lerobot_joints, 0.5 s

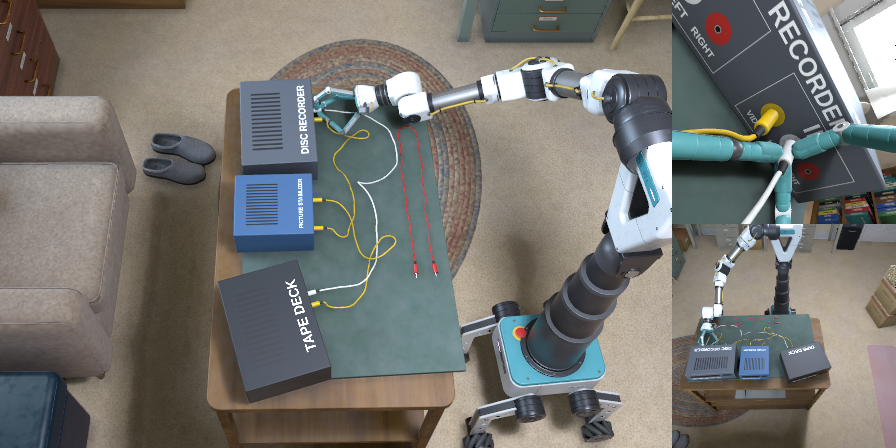R joints 8 49 -20 70 46 1 67, 687 -611 40, 94 -4 -33, 12 -87 47, 8, tips 0 -8 166, 11 8 167, -9 4 167. Torso joints 434. Base. Camera 795 769 1785, -7 -50 -86, -99 10 2
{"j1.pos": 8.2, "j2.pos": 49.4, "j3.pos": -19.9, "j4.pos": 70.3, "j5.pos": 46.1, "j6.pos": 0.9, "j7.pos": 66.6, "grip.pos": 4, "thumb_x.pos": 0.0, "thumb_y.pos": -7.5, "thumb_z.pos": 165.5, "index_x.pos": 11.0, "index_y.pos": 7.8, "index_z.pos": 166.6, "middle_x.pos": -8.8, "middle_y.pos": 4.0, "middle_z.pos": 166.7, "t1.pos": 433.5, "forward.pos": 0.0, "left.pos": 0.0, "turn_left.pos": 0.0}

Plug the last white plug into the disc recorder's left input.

{"j1.pos": 4.0, "j2.pos": 49.3, "j3.pos": -15.4, "j4.pos": 73.9, "j5.pos": 44.5, "j6.pos": -1.1, "j7.pos": 66.8, "grip.pos": 13, "thumb_x.pos": 0.0, "thumb_y.pos": -17.3, "thumb_z.pos": 167.7, "index_x.pos": 14.7, "index_y.pos": 8.9, "index_z.pos": 167.8, "middle_x.pos": -15.8, "middle_y.pos": 9.2, "middle_z.pos": 167.9, "t1.pos": 433.5, "forward.pos": -0.1, "left.pos": -0.2, "turn_left.pos": 0.0}
